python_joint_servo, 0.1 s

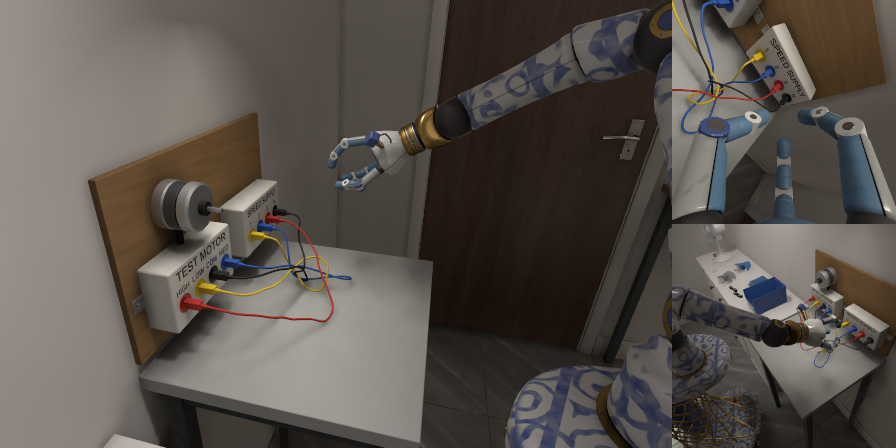R joints 61 32 42 100 58 26 -39, 662 -147 233, 79 31 -52, 56 -72 42, 38, tips 0 -27 146, 23 13 147, -23 13 146. Torso joints 525. Camera 206 517 505, 52 -74 -43, -81 -58 2
arm.servo_j([1.065, 0.551, 0.739, 1.746, 1.014, 0.462, -0.673])
arm.gripper.move(0.038)
arm.move_thumb(0.000, -0.027, 0.146)
arm.move_index(0.023, 0.013, 0.147)
arm.move_middle(-0.023, 0.013, 0.146)
torso.move(0.525)

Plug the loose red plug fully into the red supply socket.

arm.servo_j([0.990, 0.507, 0.649, 1.708, 0.918, 0.507, -0.529])
arm.gripper.move(0.037)
arm.move_index(0.023, 0.014, 0.147)
